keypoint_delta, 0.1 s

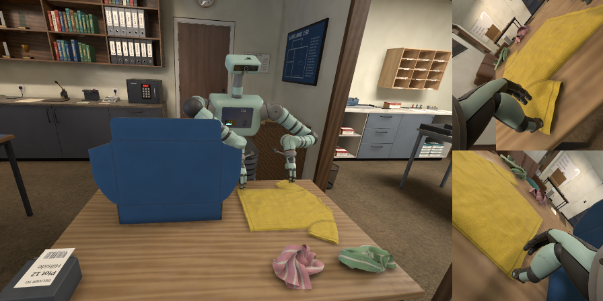R 101 522 936, 0 100 1, 13 1 -99, 40, tips 13 13 105, 18 65 105, 3 66 105. L 364 530 1042, 0 100 0, -13 0 99, 40, tips 13 -13 105, 18 -65 105, 4 -66 105. Base. Camera 566, 2 35 94, 100 -5 0

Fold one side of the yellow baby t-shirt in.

R499509499500501500500501500t500500500i500500500m500500500 L500501500499501505500501496t500500500i500500500m500500500 B500500500
